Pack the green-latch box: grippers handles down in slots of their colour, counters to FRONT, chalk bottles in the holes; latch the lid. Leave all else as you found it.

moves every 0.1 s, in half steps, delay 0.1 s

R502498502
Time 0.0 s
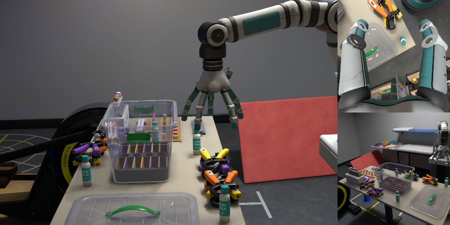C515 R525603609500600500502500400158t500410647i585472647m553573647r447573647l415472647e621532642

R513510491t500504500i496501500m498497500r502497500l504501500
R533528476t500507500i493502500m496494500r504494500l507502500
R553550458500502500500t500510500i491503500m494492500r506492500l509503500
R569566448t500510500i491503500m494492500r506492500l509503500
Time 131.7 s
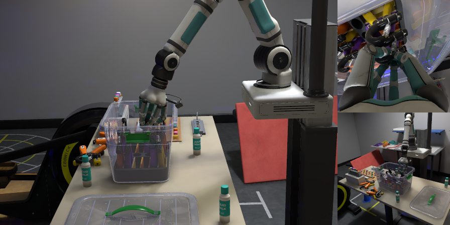C515 R468631690464593495411464472014t500474646i506496646m508508649r496507651l493495649e556498716

hold
R502500500
hold
hold
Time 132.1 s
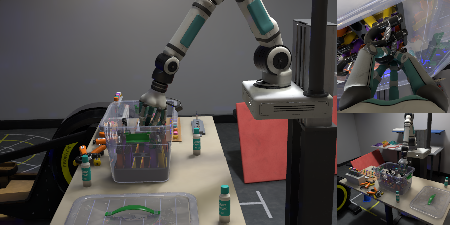C515 R468633690464593495411464472014t500474646i506496646m508508649r496507651l493495649e555499716

R502498502i497503498r505492496
R502498504t500501500i504501500m497499497r501498499l500503498
Rt500496500i517497501m506511498r491511499l485498499
Rt500493501i525494501m511519498r485520498l476495499
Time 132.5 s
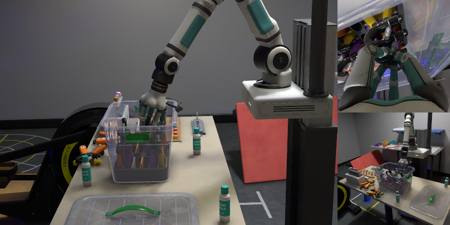C515 R468633690464593495411464472018t500472647i509496646m509510648r494508651l491495648e555499716

Rt500493500i523494501m511518498r485520496l476494499
Rt500495500r490514497l485495499
Rr495507498l492497499
Rm502502500l497499499
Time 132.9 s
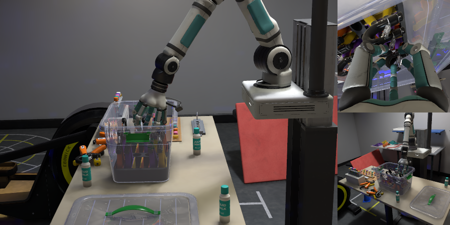C515 R468633690464593495411465472050t500466647i531490647m519527646r481526647l469490647e555499716

Rt500498500l499500500
hold
R502498504t500499500
hold
R503500504
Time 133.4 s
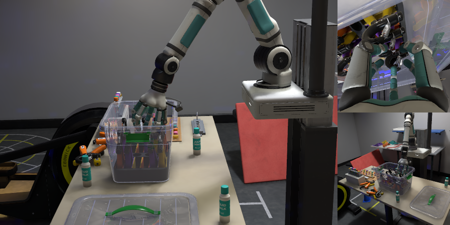C515 R468633690465593495411465472053t500464647i532489647m520527646r480527647l467489647e555499716

R503500504t500501500
R502498504
R502496504
Rt500501500
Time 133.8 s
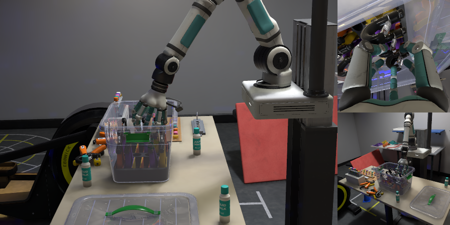C515 R468633691464593495411465472052t500465647i532489647m520527646r480527647l467489647e555498716

R502498504
R502498504
R502498504
R502498504
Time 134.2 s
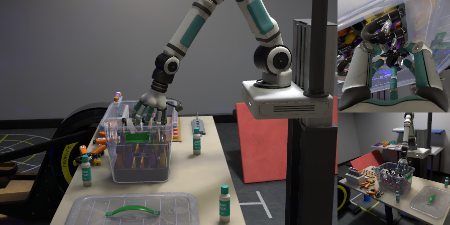C515 R468633691464593495411465472052t500466647i532489647m520527646r480527647l467489647e555498717

hold
hold
hold
hold
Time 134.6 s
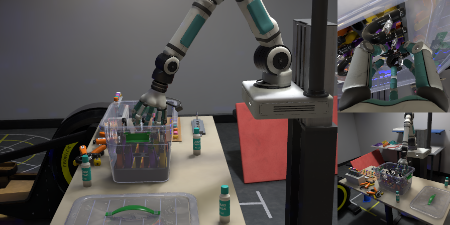C515 R468633691464593495411465472052t500466647i532489647m520527646r480527647l467489647e555498717

hold
hold
R502474504498502500500
R501452510496508498500
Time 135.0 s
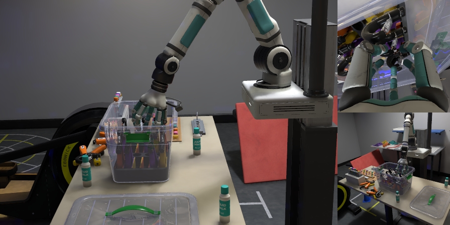C515 R468631692465593495411465472052t500466647i532489647m520527646r480527647l467489647e556498717

R494452532491528495500
R485468555483550492500
R480480568479564489500
R480484570479568487500
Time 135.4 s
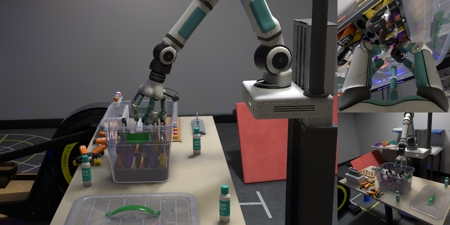C515 R466624699468595496405468499052t500466647i532489647m520527646r480528647l468489647e559496722

R481488572481568488500
R481488572481568488500
R481486572483570488500
R481486572485570488500
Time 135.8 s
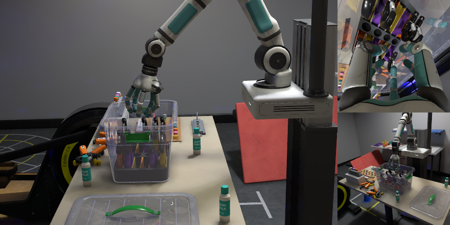C515 R462622714475597496416480550052t500466647i532489647m520527646r480528647l467489647e556497726

R481486572485570490500
R481488572487570490500
R481486572489570489500
R481486572489570489500
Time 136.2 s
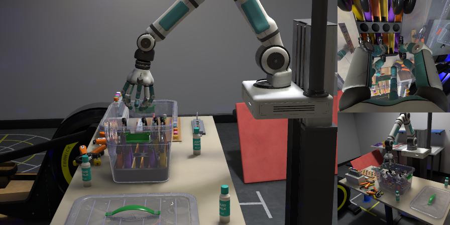C515 R457619729482598497451493587052t500466647i532489647m520527646r480528647l467489647e551499731

R479486572491572489500
R479488572493572489500
R481488572493570489500
R481488572493570491500
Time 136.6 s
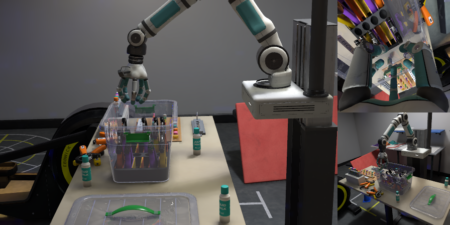C515 R452616747490600498508502600052t500466647i532490647m520527646r480528647l467489647e546503736

R481486572497572492500
R482486570497572490500
R482488570499572490500
R479488572501572490500
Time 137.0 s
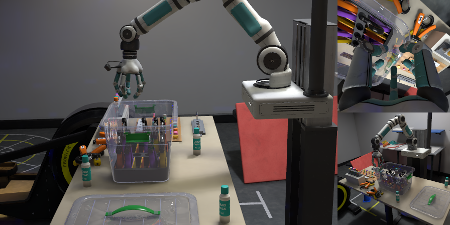C515 R448614762497600499558502581052t500466647i532490647m520527646r480528647l467489647e539508742

R482488570501572490500
R482492570501572492500
R482512570503572492500
R482538566505568491500
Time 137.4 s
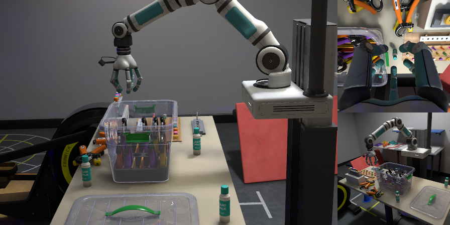C515 R444613775503600500589497546052t500466647i532490647m520527646r480528647l467489647e532516748

R486574551505552493500
R492596531504534497500
R498588516
R502562504502504500500
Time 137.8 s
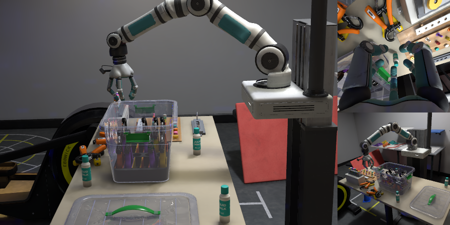C515 R441631785508600501599492513052t500466647i532490647m520527646r480528647l468489647e524527754

R502530500
hold
R502498500500500502500
hold
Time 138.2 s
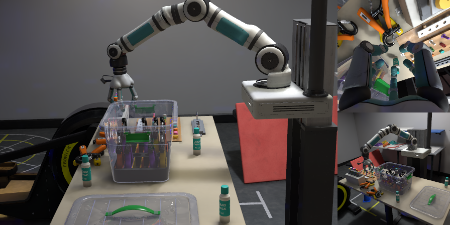C515 R441635785508600501599492513052t500466647i532490647m520527646r480528647l467489647e523529754

R502502498
R508522497
R517548494
R525574493500498500500
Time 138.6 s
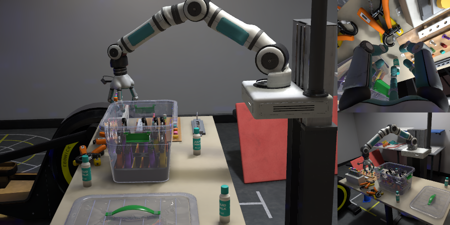C515 R442641784508600501599492513052t500466647i532489647m520527646r480528647l468489647e522530754

R529588489
R529594489
R527588491
R525578495500498502500
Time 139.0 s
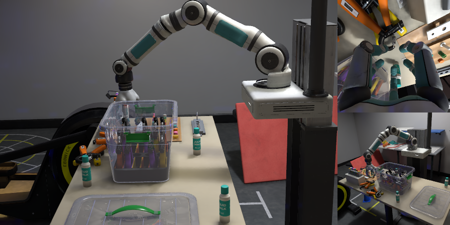C515 R447658783508600501599492514052t500466647i532490647m520527646r480528647l467489647e519535755

R522564499
R518548500
R514538500
R508520501
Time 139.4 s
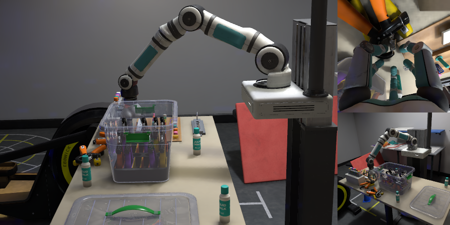C515 R451671782508600501599492514052t500466647i532490647m520527646r480528647l467489647e517540757

hold
hold
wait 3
R500498498
hold
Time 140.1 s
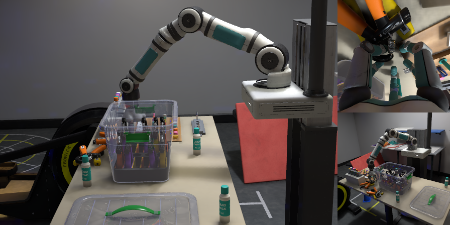C515 R452673782507600501599493514051t500466646i532490647m520527646r480528647l467489647e517540757

R502498498
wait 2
Rt500501500i498501500m499499500r501499500l502501500
Rt500505500i495502500m497496500r503496500l505502500
Ri495502500l505502500
Rt500505500i495502500m497496500r503496500l505502500
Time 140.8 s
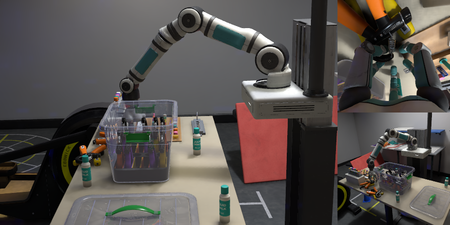C515 R452673782507600501599493515045t500470647i529491647m518525646r482525647l471491647e517540757

Rt500499500i494502500m497496500r503496500l505502500
Rt500499500i494501500m497496500r503496500l505501500
Ri494501500m497496500r503496500l506501500
Ri494502500m497496500r503496500l506501500
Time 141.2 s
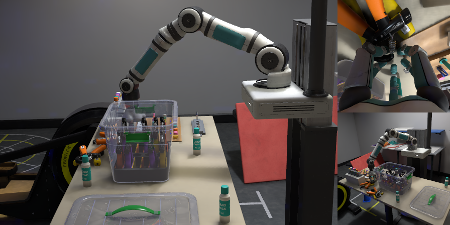C515 R452673782507600501599493515037t500470647i522492647m515520647r485520647l477492647e517540757

Ri494502500m497496500r503496500l506502500
Ri494502500m497496500r503496500l506502500
Ri494502500m497496500r503495500l506502500
Ri494502499m497496500r503495500l506502499
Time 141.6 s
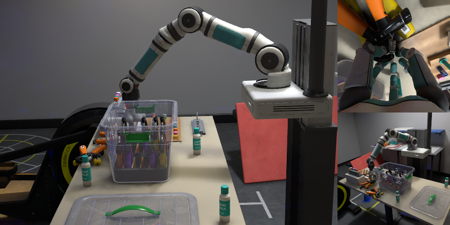C515 R452673782507600501599493515030t500470647i516495647m511516647r489516647l484494647e517540757

Ri494502499m497496500r503495500l506502499
Ri494502500m497496500r504495500l506502500
Ri495502500m497495500r504495500l505502500
Ri494502500m497495500r504495499l505502500
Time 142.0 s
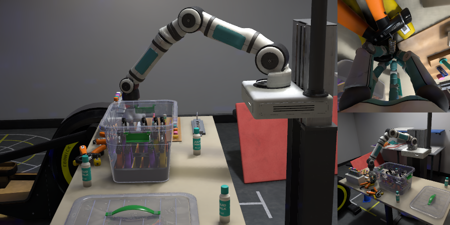C515 R452673782507600501599493515022t500470647i510497647m508511647r492511648l490496647e517540757

Ri493502502m496495500r504494499l507503502
Rm496494499r505493501
Rm495492501
Rt500505499i492504496m495493495r505493494l510504495
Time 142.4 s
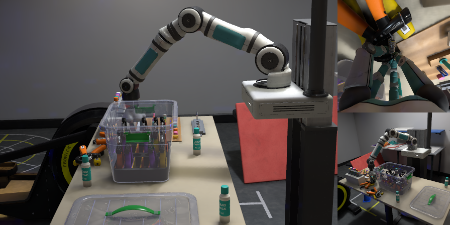C515 R452673782507600501599493515019t500470647i506496650m507509651r494509651l492496651e517540757

R500494500i491504496m494493493l510505495
R498478502t500505499i491505496m494493492r504493493
R493458505
R489446507t500504499l508504496
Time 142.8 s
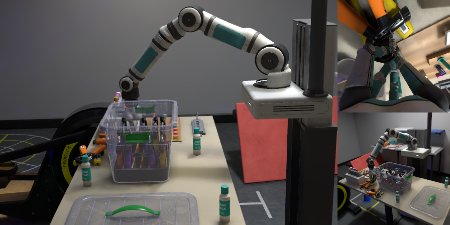C515 R451667783507600501599493514017t500472647i506496651m507508648r495509648l495497650e518538756

R487442509
R483440508
R479436508
R471432507
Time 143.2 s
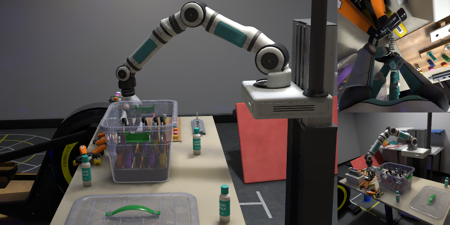C515 R446655784507600501599493514016t500473647i506496651m507508648r495508648l495497650e520534756

R461430505
R451430504
R444434499
R438436499
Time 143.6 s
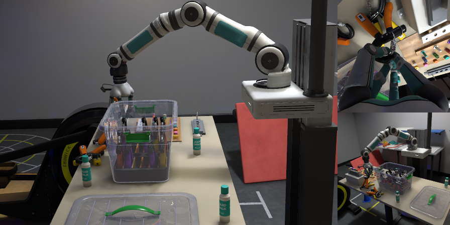C515 R435640785508600501599492515016t500473647i507496651m507508648r495508648l495497650e519535755

R438436497
R457420493500494502500
R480400483500486504500
R504386468499470510500
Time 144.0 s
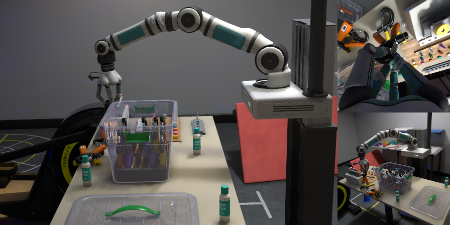C515 R427626783507600501598493519016t500473647i507496651m507508648r495508648l495497650e517537753

R518384452500454516500
R525386443502444518500
R523390440502442516500
R523392440504440517500
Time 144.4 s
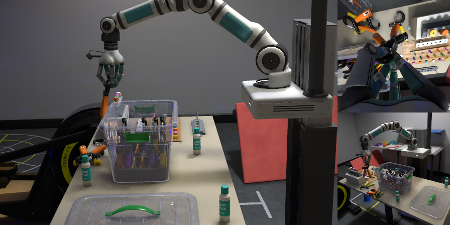C515 R430602772494600502584504554016t500473647i507497651m507508648r495508648l495497650e531516746

R526396437506438517500
R528406431508434515500
R529420429511430511500
R527440429513430510500
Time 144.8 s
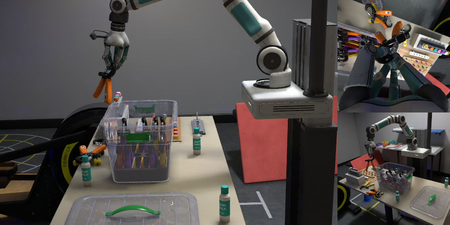C515 R436580755481598503542506591016t500473647i507497651m507509648r495508648l495497650e546503738

R527458429513430508500
R529478429513430506500
R529492429516430504500
R528506431516430502500
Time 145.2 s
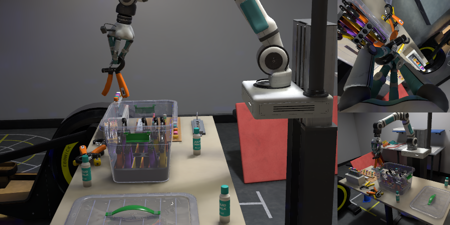C515 R441577742476597503497497600016t500473647i507497651m507509648r495508648l495497650e556497732

R526514431516430500500
R527518429518430500500
R529516429518430500500
R529518429518430500500
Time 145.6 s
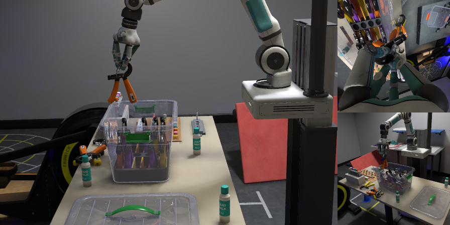C515 R446581726474597503448484584016t500473647i507497651m507509648r495508648l495497650e562495728

R528518431518432500500
R528518431518432500500
R527518429518430500500
R529518429518430500500
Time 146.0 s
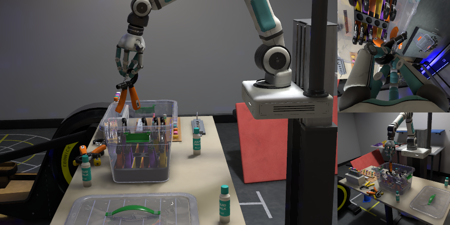C515 R453586709472596503412473538016t500473647i507497651m507509648r495508648l495497650e565494725

R528518431518432500500
R528516433518434500500i490505495m494492495r505492496l509505495
R524516436518438500500
R520514450516450500500
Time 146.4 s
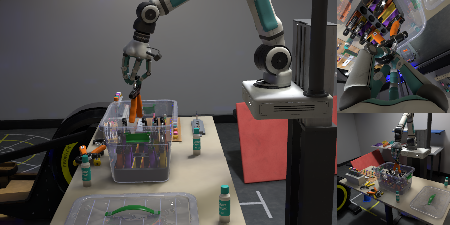C515 R458590694470595503405471490016t500473647i507497651m507509649r495508649l495497650e567493722

R516508466510464499500
R510502483504480500500
hold
hold
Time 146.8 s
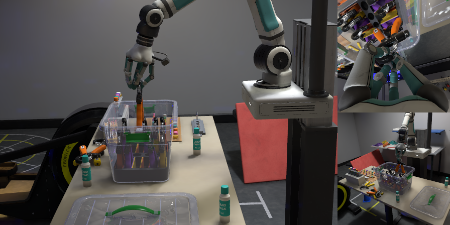C515 R459591691470595502407471477016t500473647i507497651m507509649r495508649l495497650e568493721

hold
hold
hold
R503496504
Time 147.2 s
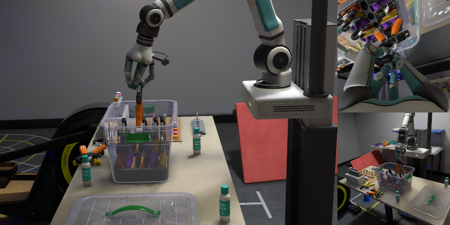C515 R459591691470595502407471477016t500473647i507497651m507509649r495508649l495497650e568493721

hold
hold
hold
R500520502503502490500
